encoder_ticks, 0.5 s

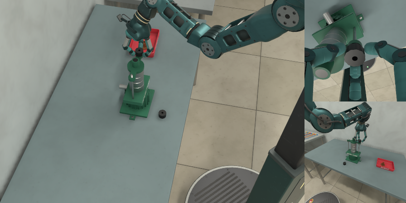R joints -14 34 74 34 -87 122, 562 182 255, 0 -1 -100, -23 -97 1, 34, tips 0 -26 152, 22 13 152, -22 13 152. Torso joints 833. Base. Camera -370 773 1363, 50 -35 -79, -57 -82 0
1889,2429,2885,2439,1062,3431,34,0,-26,152,22,13,152,-22,13,152,833,0,0,2048

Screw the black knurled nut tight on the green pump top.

1889,2619,2515,2457,798,2802,25,0,-19,152,16,9,152,-16,9,152,833,0,0,2048
